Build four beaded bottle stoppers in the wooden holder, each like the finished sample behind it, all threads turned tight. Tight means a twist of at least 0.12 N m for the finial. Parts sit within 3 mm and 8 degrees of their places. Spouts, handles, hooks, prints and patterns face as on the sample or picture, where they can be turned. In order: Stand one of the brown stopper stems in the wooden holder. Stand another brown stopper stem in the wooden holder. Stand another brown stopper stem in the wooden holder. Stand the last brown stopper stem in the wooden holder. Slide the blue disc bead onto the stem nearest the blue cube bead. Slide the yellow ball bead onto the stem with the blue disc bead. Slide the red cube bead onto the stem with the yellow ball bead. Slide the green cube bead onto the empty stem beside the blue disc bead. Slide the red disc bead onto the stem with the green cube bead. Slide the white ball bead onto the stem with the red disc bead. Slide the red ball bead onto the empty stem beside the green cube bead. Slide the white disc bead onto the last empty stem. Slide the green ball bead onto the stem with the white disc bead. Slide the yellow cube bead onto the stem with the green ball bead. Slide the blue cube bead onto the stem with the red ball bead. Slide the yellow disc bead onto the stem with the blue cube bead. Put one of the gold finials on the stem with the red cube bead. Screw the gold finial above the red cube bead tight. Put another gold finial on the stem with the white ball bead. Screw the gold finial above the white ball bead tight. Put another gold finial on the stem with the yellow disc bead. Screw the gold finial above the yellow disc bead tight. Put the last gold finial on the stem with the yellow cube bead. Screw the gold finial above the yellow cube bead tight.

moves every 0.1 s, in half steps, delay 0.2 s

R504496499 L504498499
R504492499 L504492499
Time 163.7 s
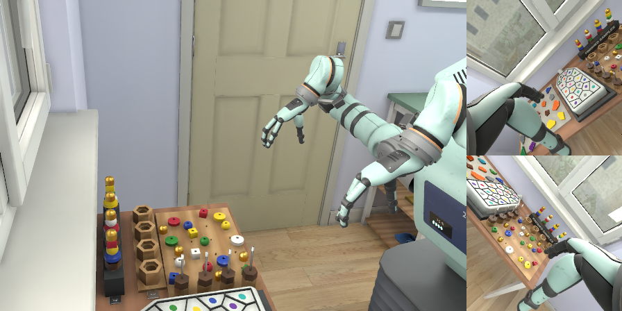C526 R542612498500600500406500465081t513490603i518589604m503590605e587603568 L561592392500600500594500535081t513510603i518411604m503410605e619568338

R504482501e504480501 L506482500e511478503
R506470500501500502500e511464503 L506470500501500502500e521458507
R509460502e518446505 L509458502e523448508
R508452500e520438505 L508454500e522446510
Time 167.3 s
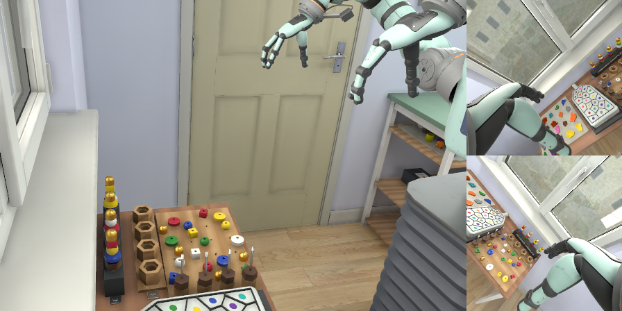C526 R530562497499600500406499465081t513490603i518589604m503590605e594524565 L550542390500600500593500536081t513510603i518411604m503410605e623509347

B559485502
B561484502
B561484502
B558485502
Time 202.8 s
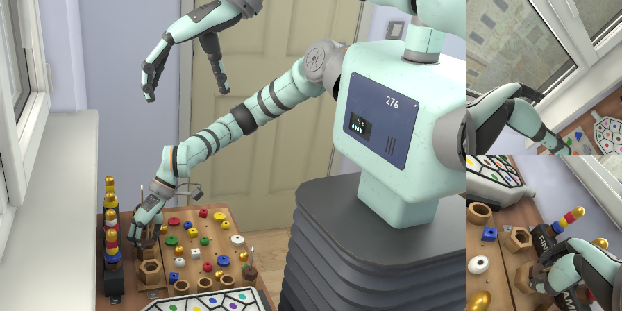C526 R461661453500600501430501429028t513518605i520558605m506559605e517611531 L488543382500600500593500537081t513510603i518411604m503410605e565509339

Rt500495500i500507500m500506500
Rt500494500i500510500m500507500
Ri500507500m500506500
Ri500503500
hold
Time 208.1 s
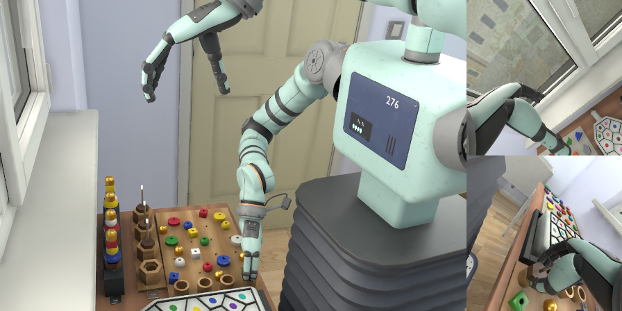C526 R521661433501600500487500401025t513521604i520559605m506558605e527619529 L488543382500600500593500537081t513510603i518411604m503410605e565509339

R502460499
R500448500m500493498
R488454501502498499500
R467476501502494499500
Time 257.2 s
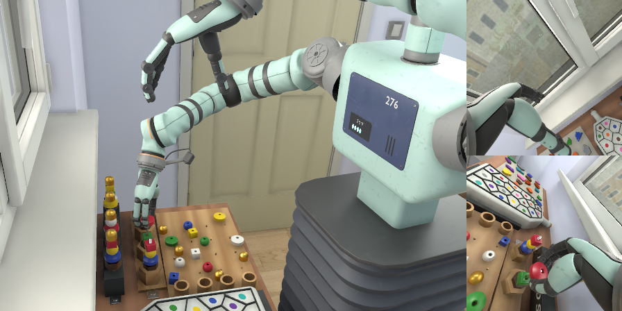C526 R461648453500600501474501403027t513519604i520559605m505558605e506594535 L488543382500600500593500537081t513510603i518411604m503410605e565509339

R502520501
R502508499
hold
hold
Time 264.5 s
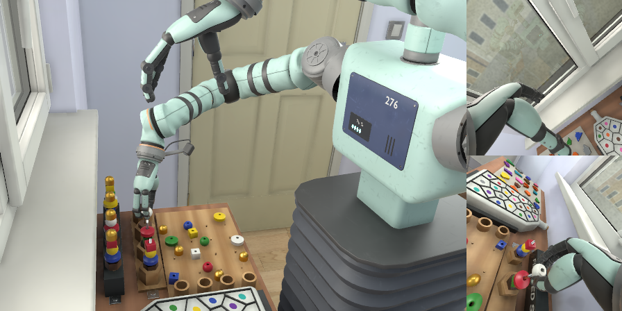C526 R461640453500600500474501403018t513524604i521554605m506555605e504589537 L488543382500600500593500537081t513510603i518411604m503410605e565509339

R502502501
R502508501
R502512501
R502514501
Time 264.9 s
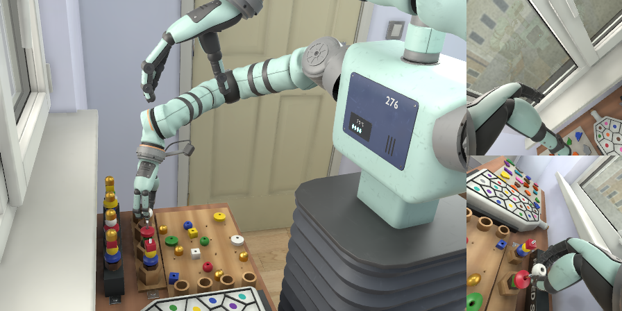C526 R461641453500600501474501403018t514524604i521555605m506555605e504590537 L488543382500600500593500537081t513510603i518411604m503410605e565509339

R502514499
R502516499
R502522499
R502524499
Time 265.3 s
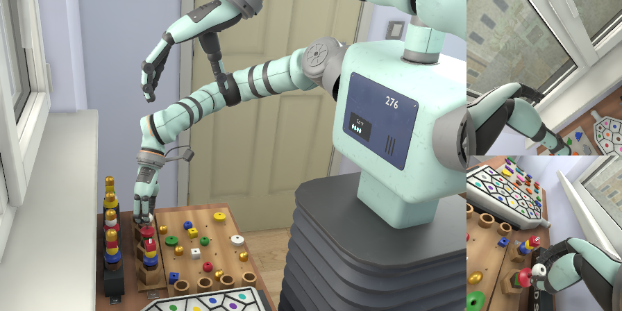C526 R461645453500600500474501403018t514524604i521555605m506555605e505592536 L488543382500600500593500537081t513510603i518411604m503410605e565509339

R502516499
R504506499
hold
hold
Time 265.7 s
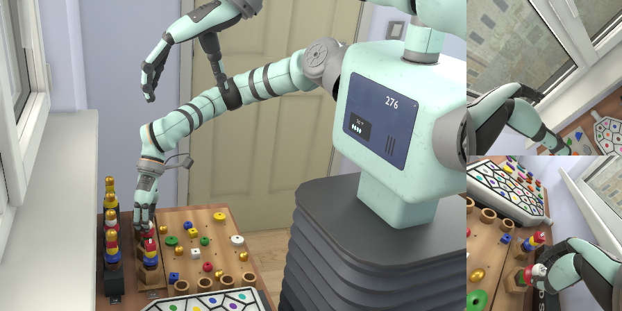C526 R461649453500600500474500403018t514524604i521555605m506555605e506594535 L488543382500600500593500537081t513510603i518411604m503410605e565509339

R502498501
hold
hold
Rt501507499i499496499m500497499
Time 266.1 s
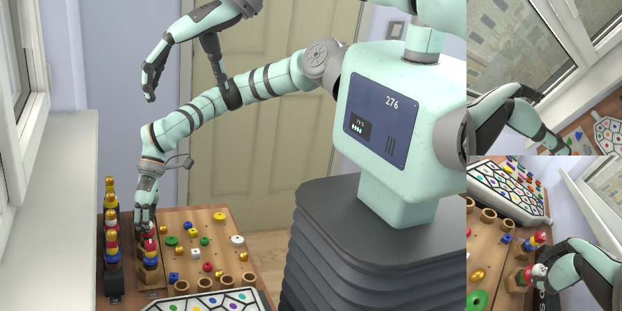C526 R461649453500600500474500403018t514524604i521555605m506555605e506594535 L488543382500600500593500537081t513510603i518411604m503410605e565509339

R502498499t500502500i500499500m500499500
Rt500499500i500501500m500501500
Ri500502500
Rt500498500i500502500m500502500
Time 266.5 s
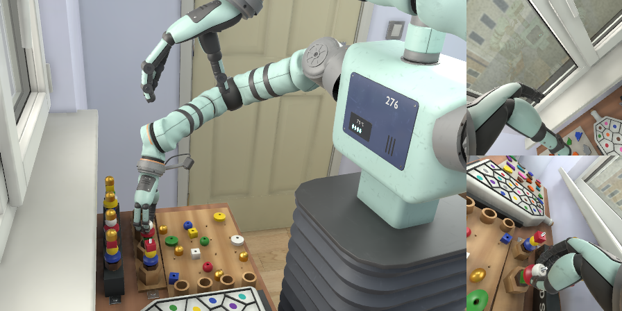C526 R461649453500600501474501403020t513523604i521555606m506555605e506594535 L488543382500600500593500537081t513510603i518411604m503410605e565509339

Rt500498500i500503500m500503500
Rt500494500i500506500m500506500
Rt500493500i500508500m500507500
hold
Ri499503500
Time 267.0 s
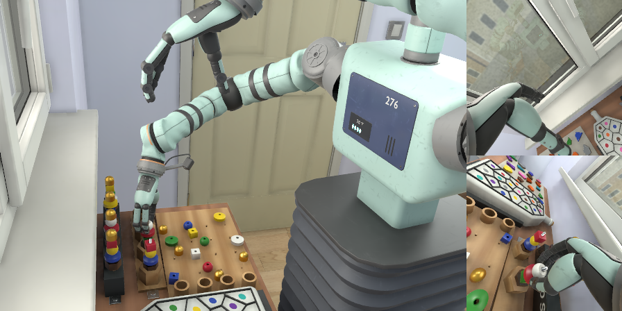C526 R461649453500600501474501403026t513520604i521559606m506559605e506594535 L488543382500600500593500537081t513510603i518411604m503410605e565509339

hold
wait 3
R502494499
R502486499
R504476499
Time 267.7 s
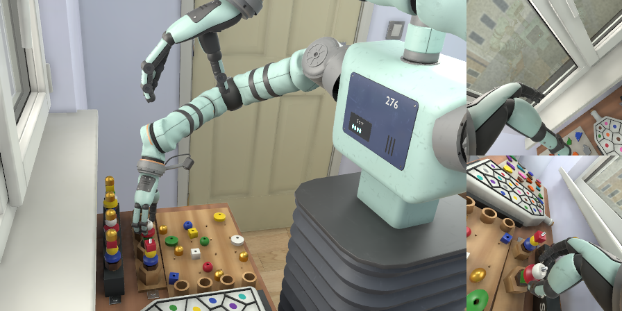C526 R461649453500600501474501403037t513515604i520565606m506564605e506594535 L488543382500600500593500537081t513510603i518411604m503410605e565509339

R510476497
R519482495500498500500
R541498490500494500500
R560514485500492500500
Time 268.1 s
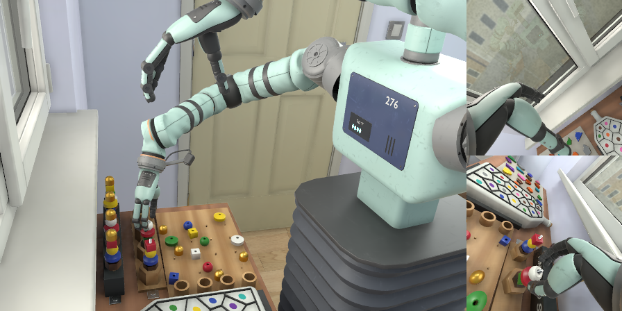C526 R462646453500600501474501403037t513515604i520565606m506564605e506593536 L488543382500600500593500537081t513510603i518411604m503410605e565509339

R572532482500490500500
R576548481499490498500
R577554478499490498500
R578552480500490500500
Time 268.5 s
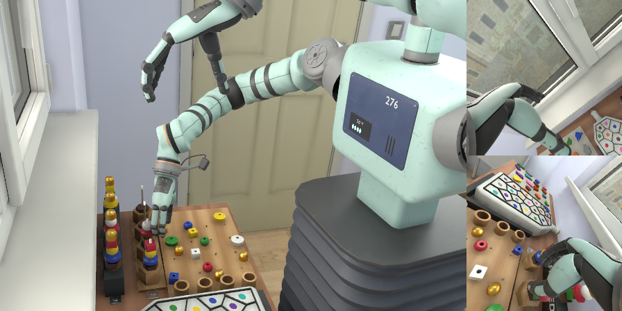C526 R475651450500600501481501402037t513515604i520565606m506564605e510597537 L488543382500600500593500537081t513510603i518411604m503410605e565509339

R576536481500490500500
R570520482500490500500
R553508487500492500500
R533500491
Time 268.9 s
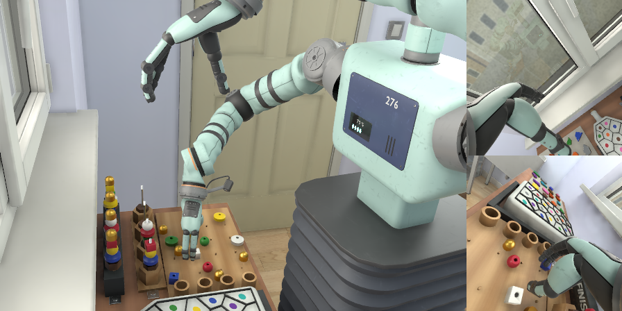C526 R492661445500600501488501401037t513515604i520565606m506564605e515605537 L488543382500600500593500537081t513510603i518411604m503410605e565509339

R515498496
hold
hold
hold
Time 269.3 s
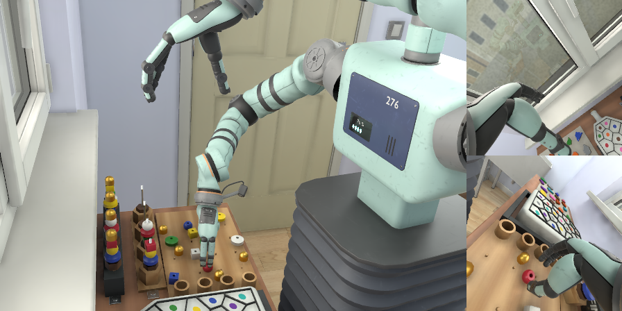C526 R498662444500600500491501400037t513515604i520565606m506564605e517606536 L488543382500600500593500537081t513510603i518411604m503410605e565509339

R502508499t500501500i500499500
R502520499t500505500i500497500m500498500
R502524499t499501500i500498500
R502526499m500499500
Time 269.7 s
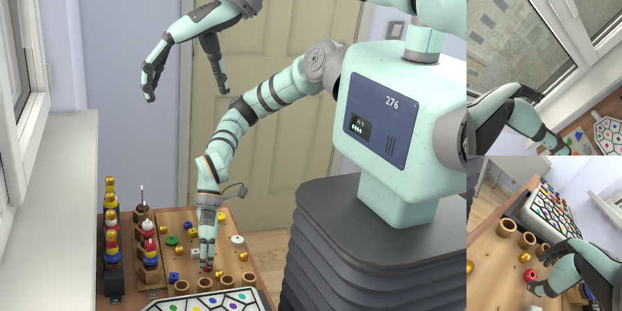C526 R498664444500600501491501400037t513515604i520564606m506564605e517607536 L488543382500600500593500537081t513510603i518411604m503410605e565509339

R502520499
R502512499t500499500
R502504499
hold
